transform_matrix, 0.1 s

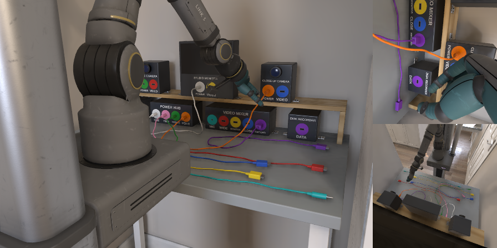R 503 -154 167, 20 -65 -73, 94 33 -3, 9, tips 13 24 104, 13 55 105, 6 36 62. Base. Camera -379 -392 363, 84 46 -28, 47 -88 -3
matrix: -0.260 0.944 0.202 0.503 0.687 0.328 -0.649 -0.154 -0.679 -0.030 -0.734 0.167; gripper: 0.009; thumb: 0.013 0.024 0.104; index: 0.013 0.055 0.105; middle: 0.006 0.036 0.062
base: 0.000 0.000 0.000

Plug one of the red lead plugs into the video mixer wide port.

matrix: -0.172 0.979 0.111 0.487 0.711 0.201 -0.674 -0.213 -0.682 -0.037 -0.731 0.137; gripper: 0.010; thumb: 0.013 0.024 0.105
